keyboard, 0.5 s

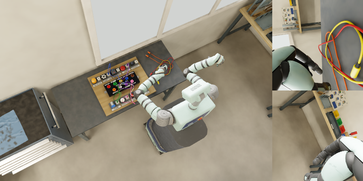R 890 1636 854, 16 97 -20, 79 0 61, 11, tips 13 23 104, 13 55 105, 5 37 62. L 385 1793 901, -27 70 66, -93 0 -37, 11, tips 13 -23 104, 13 -56 106, 5 -37 62. Base. Camera 2694, 7 94 33, 100 -7 0

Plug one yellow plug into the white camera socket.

L> d1 f22 i2 e2
